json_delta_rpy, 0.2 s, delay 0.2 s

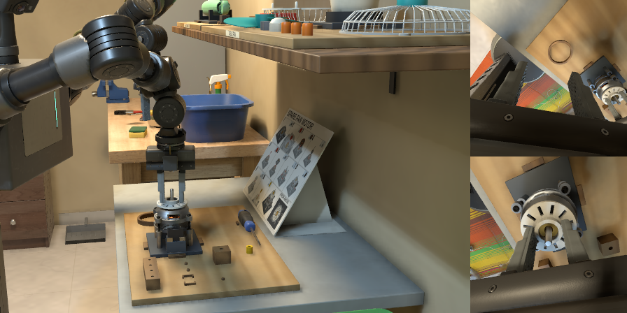R 466 -57 134, -2 5 -100, 98 20 -1, 34. L 361 181 282, 1 0 -100, 76 -65 0, 55. Base. Camera 822 -1457 558, -14 96 -22, 99 14 -1

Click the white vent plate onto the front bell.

{"right": {"position": {"x": -0.1, "y": 0.7, "z": -4.8}, "rotation": {"roll": -0.1, "pitch": -0.1, "yaw": -0.1}, "grip": 0.19}}
